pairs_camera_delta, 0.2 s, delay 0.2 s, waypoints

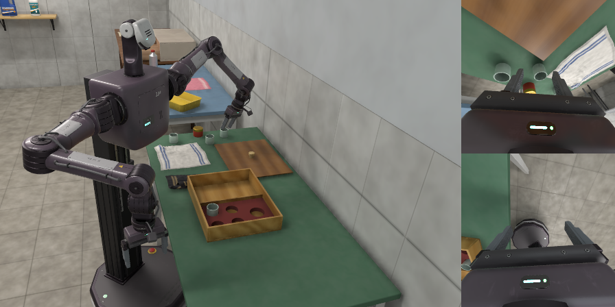R -263 321 1200, -5 88 48, -84 22 -49, 110. L -22 -153 2163, -42 79 44, -54 17 -82, 60. Base. Camera 1027, 5 -88 -48

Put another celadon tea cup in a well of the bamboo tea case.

R: position x=+0 y=+0 z=+1 rotation rx=-0.6 ry=+0.0 rz=+0.1 | L: position x=-7 y=-101 z=+59 rotation rx=+13.8 ry=+6.0 rz=+5.4 | base forward=+0 left=+0 turn_left=+0.0
